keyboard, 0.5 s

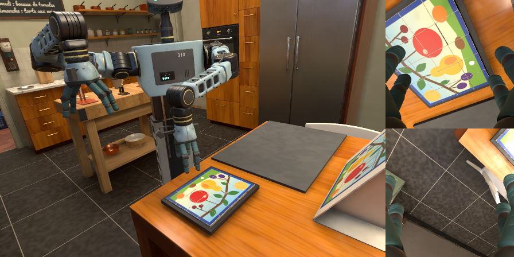R -308 161 625, 0 100 1, 100 0 -7, 112, tips 19 -66 131, 19 66 131, -19 66 131, -19 -66 131. L -51 375 675, 0 100 0, -29 0 96, 96, tips 19 56 131, 19 -56 131, -19 -56 131, -19 56 131. Base. Camera 526, -3 36 93, 100 9 0

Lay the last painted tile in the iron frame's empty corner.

esc
